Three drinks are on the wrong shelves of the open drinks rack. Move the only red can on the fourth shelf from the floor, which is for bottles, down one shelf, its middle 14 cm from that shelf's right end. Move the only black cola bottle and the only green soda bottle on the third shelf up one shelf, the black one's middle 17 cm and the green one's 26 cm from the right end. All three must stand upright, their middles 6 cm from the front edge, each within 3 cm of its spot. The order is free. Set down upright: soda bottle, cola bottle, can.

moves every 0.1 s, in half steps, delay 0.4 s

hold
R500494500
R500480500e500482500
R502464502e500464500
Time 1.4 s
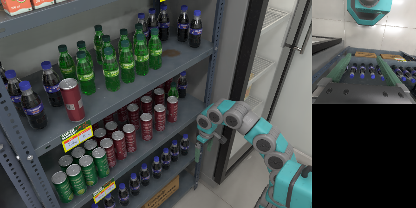C540 R550753457500600500429500430080e597684420

R502458502e500456500
R502462500e500460500
R500474500e500472500
hold
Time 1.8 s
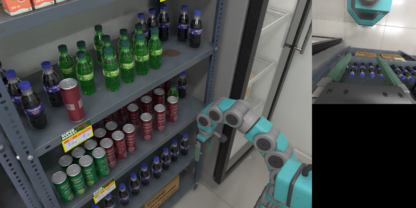C540 R550750457500600500429500430080e596683420

hold
hold
hold
R503496506502510504492
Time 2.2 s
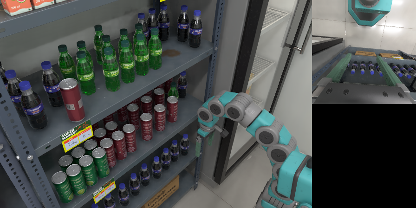C540 R550743457500600500429500430080e596674420

R505494514507522509500
R506490522511536515500
R509486527512548521500
R507482531513554527500
R507480531511554529500
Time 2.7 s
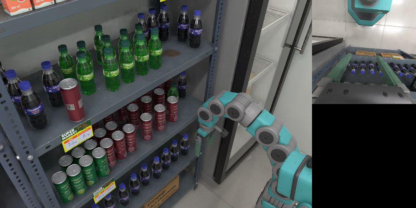C540 R550743458498600502425500434080e598674418

R507482533509554531500
R509482531505554534500
R509480531502554538500
R507480533500552538500
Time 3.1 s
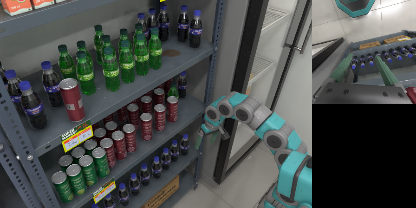C540 R551740465484598514407490465072e605674411

R507482531496548539500
R507480530494548543500
R507480531492546545500
R507482530488544543500
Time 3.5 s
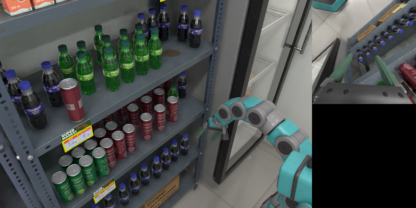C540 R553736472468591526406466504072e613675405

R507482531484542546500
R507480531482540546500
R509482527478536546500
R507480530478534548500
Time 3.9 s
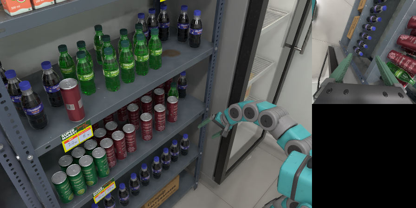C540 R554733478451580535429440537072e621678402

R507480530476532548500
R509478529472530549500
R509480527470526549500
R507480528469524551500
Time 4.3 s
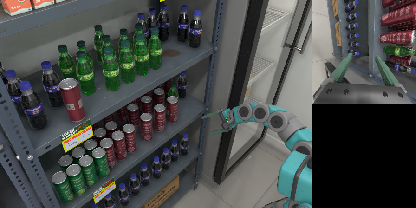C540 R556728485437566541468430564072e630682403

R505480528469522551500
R503480530466518549500
R492478539469516551500
R478478548471514553500
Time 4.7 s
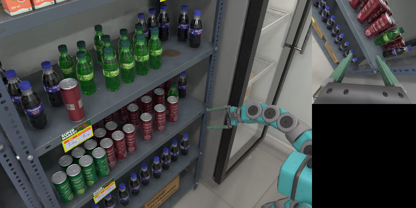C540 R557724491424548544509441581072e639688407

R458484550475510555500
R445492551483508554500
R447500539490504541500
R460502526496502524500
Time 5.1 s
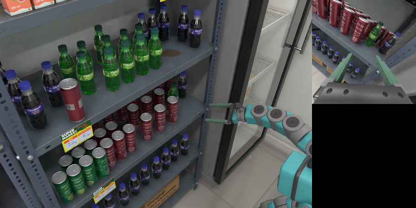C540 R556719499415527545538473588072e647697416

R477502510501502512500
R490500499
R498498498
hold
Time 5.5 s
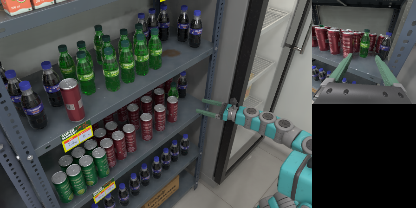C540 R546718508411503546546499589072e651714434

R496500500
R487500509500498500500e489492513
R474500519500496500500e478486526
R461500530500496500500e468486541
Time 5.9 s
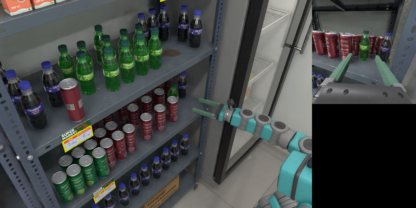C540 R544718509412500547547500588072e651717435

R451500535500496500500e460488548
R447500535e456492548
R446502529500498502500e458500546
R448498525e462508542
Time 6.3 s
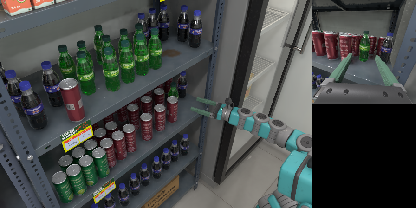C540 R540718512411500545545500589072e646714440

R448498525e462512540
R446500525e459510536
R448502525e459510534
R458500522e465512529
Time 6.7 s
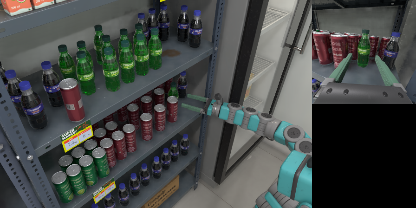C540 R530718518410501543543500590072e639712448

R467498515e474510521
R482498506e487508511
Re498508504
hold
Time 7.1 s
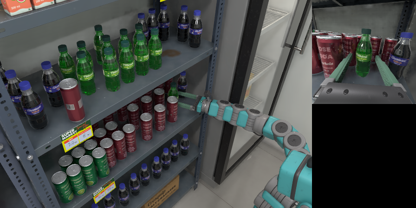C540 R517718525409500542542501591072e627713458

R500498498500500500460
R500498500500500500460
R502498500500500500460
R502498498500500500460
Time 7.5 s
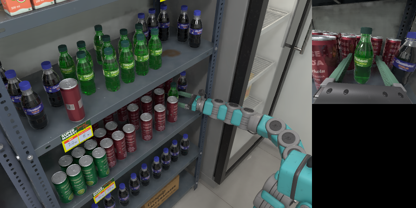C540 R514718526410500543543500590072e625714459

R500498498502500500460
R500498498502500500490
R500498500500500500490
R500498500500500500490
